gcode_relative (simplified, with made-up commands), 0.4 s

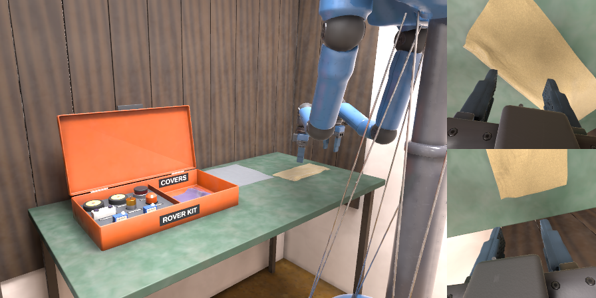R 459 -341 103, 8 0 -100, 100 4 8, 50. L 467 -117 84, 4 4 -100, 60 -80 0, 64. Base. Camera -490 1079 492, 77 -59 -24, -61 -79 1

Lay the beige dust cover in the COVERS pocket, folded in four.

T2 G91 G1 X11.8 Y-21.5 Z-5.2 A-0.8 B0.8 C-15.9 S64.1
